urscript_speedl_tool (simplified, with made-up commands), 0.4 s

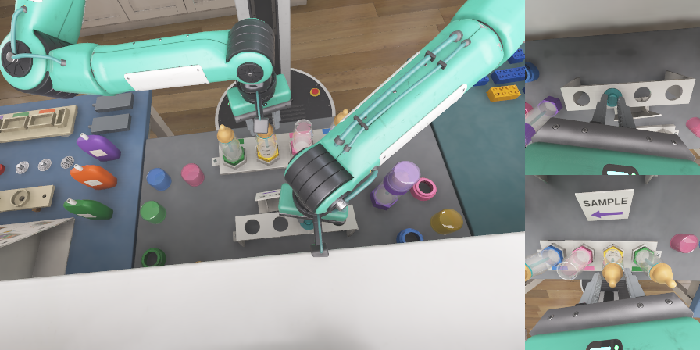R -46 530 340, 0 100 1, -96 1 -27, 43. L 41 565 140, -1 100 -1, -99 0 17, 19. Base. Camera 672, -9 92 39, 100 9 0

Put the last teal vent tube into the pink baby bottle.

right: speedl(in_tool([0.000, 0.001, -0.031, 0.00, 0.00, 0.00]), a=5)
right: rq_move(155)
left: speedl(in_tool([0.001, 0.000, -0.085, 0.00, 0.00, 0.00]), a=5)
left: rq_move(222)
set_base([0.000, 0.000, 0.000])
